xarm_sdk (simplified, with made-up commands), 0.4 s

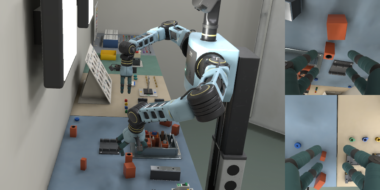R 379 -321 1051, 0 0 -100, 0 -100 0, 37, tips 19 -27 131, 19 27 131, -19 27 131, -19 -27 131. L 365 196 987, 10 -42 -90, 97 23 -1, 52, tips 18 34 131, 19 -34 131, -19 -34 131, -19 34 132. Base. Camera 436 1491 1722, -8 -93 -36, -100 6 6
right.set_servo_cartesian([378.9, -320.6, 1051.4, 180.0, 0.1, -0.2])
right.set_gripper_position(285)
right.move_thumb(18.7, -26.7, 130.6)
right.move_index(18.6, 26.9, 130.9)
right.move_middle(-18.6, 26.6, 131.2)
right.move_ring(-18.6, -26.8, 131.0)
left.set_servo_cartesian([364.6, 196.1, 987.1, -179.6, 25.5, 103.7])
left.set_gripper_position(397)
left.move_thumb(18.3, 34.5, 131.5)
left.move_index(18.6, -33.9, 131.0)
left.move_middle(-18.6, -34.0, 131.2)
left.move_ring(-18.6, 34.3, 131.5)
base.move(0.0, 0.0, 0.0)

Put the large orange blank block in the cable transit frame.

right.set_servo_cartesian([379.1, -320.8, 1051.3, 180.0, 0.2, -0.2])
right.set_gripper_position(282)
right.move_thumb(18.7, -26.9, 130.6)
right.move_index(18.6, 27.0, 131.0)
right.move_middle(-18.6, 25.9, 130.6)
right.move_ring(-18.6, -27.0, 130.4)
left.set_servo_cartesian([372.8, 204.9, 973.6, -180.0, 26.1, 104.0])
left.set_gripper_position(395)
left.move_thumb(18.3, 34.7, 131.5)
left.move_index(18.6, -33.7, 131.4)
left.move_middle(-18.6, -34.1, 131.2)
left.move_ring(-18.6, 34.4, 131.5)
base.move(0.1, 0.1, 0.0)
